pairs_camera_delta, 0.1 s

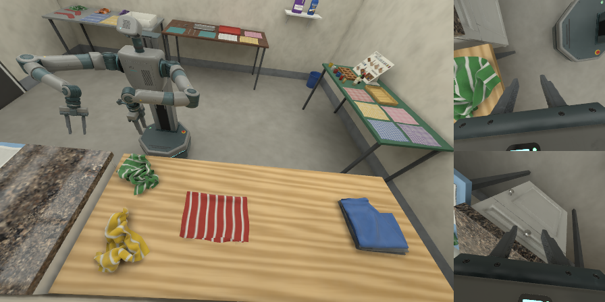R -976 -123 1093, -22 90 39, 84 -3 54, 60. L -560 -143 1113, -10 62 77, 7 -77 63, 53. Base. Camera 1752, 11 -63 -77

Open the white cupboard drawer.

R: position x=+8 y=+11 z=+1 rotation rx=-7.3 ry=+9.4 rz=+0.4 | L: position x=+0 y=+0 z=+0 | base forward=+0 left=+0 turn_left=+0.0
